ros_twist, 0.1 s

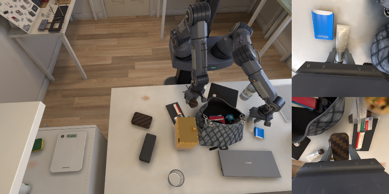R 448 -154 846, -1 2 -100, 36 -93 -2, 51. L 573 239 768, 0 0 -100, -38 -92 0, 29. Base. Camera 962 -458 1746, -52 1 -85, 4 100 -1

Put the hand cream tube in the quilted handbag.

right_twist: {linear: {x: 0.057, y: 0.143, z: 0.150}, angular: {x: 0.12, y: 0.14, z: 1.24}}
right_gripper: {position: 0.049}
left_twist: {linear: {x: 0.000, y: 0.000, z: 0.000}, angular: {x: 0.00, y: 0.00, z: 0.00}}
left_gripper: {position: 0.026}
cmd_vel: {linear: {x: 0.000, y: 0.000}, angular: {z: 0.00}}
